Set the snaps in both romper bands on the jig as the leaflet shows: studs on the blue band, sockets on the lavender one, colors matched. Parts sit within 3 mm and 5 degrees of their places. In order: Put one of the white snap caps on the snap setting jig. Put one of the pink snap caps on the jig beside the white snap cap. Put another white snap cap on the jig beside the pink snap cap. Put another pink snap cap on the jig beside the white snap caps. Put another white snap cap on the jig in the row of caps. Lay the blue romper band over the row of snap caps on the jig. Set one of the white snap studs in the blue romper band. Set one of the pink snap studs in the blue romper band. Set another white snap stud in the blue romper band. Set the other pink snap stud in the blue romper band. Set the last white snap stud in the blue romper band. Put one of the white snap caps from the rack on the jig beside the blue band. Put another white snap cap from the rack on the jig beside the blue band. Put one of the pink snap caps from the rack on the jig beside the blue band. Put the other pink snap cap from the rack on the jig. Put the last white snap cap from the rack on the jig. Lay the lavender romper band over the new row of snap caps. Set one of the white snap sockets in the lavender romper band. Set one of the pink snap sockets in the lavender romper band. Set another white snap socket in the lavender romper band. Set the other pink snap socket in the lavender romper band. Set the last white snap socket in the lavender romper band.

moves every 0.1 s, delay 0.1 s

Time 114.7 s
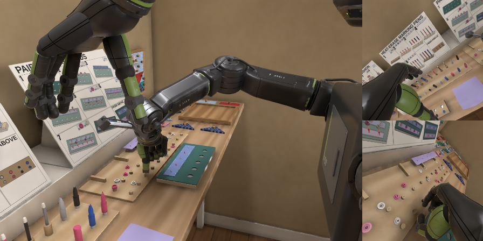C520 R477598425501600500505500600008t517530607i518563608m506544574r490540566l479539560e535535449 L475525335500600500594500466096t515512623i521394624m504394625r487393622l472396602e545494268

R489499489500517501500
R490500489500517501500e490519469
R489504489500516500500
R491509490500514500500
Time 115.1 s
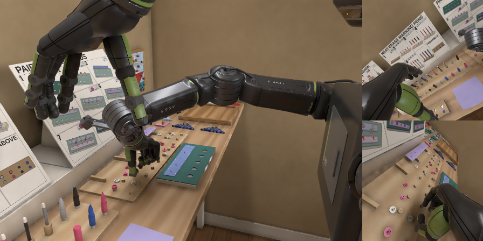C520 R472598420501600500531500595008t517530607i518563608m506544574r490540566l479539560e530540435 L475525335500600500594500466096t515512623i521394624m504394625r487393622l472396602e545494269

R495509494501509501500
R499508497
R500505500
R501501501
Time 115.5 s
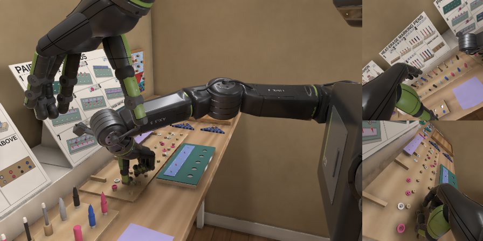C520 R469602417500600500541500591008t517530607i518563608m506544574r490540566l479539560e528546425 L475525334500600500594500466096t515512623i521394624m504394625r487393622l472396602e545494269

hold
hold
hold
R501501500
R501503499
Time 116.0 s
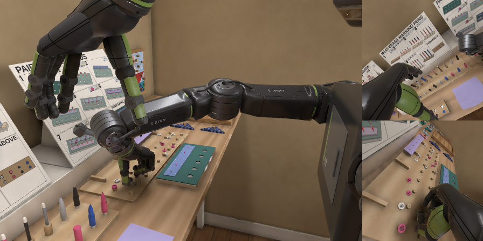C520 R469602418500600500541500591008t517530607i518563608m506544574r490540566l479539560e528546424 L475525335500600500594500466096t515512623i521394624m504394625r487393622l472396602e545494269

R502504499
R502505500
R501504501
R501502501500501500500
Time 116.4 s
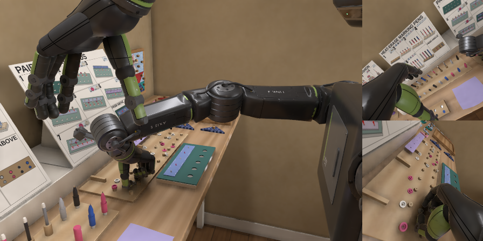C520 R469605417500600500541500591008t517530607i518563608m506544574r490540566l479539560e528547424 L475525335500600500594500466096t515512623i521394624m504394625r487393622l472396602e545494269

hold
hold
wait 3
R502499501
hold
